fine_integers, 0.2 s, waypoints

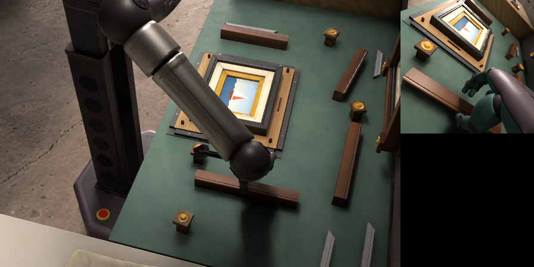R 459 -305 58, 0 -2 -100, -12 99 -2, 40, tips 15 20 124, 24 74 126, 6 75 126, -10 40 66, -22 39 60. Base. Camera 630 -1013 1043, -25 61 -75, 93 38 0
45865,-30534,5800,1844,-31327,286,3955,1492,1982,12402,2355,7397,12568,621,7476,12583,-990,4029,6649,-2160,3940,6000,0,0,0

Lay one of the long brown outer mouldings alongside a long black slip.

46012,-30499,4479,1841,-31325,298,4017,1496,1958,12404,2433,7457,12505,618,7487,12600,-991,4029,6656,-2143,3942,6010,-13,-8,0
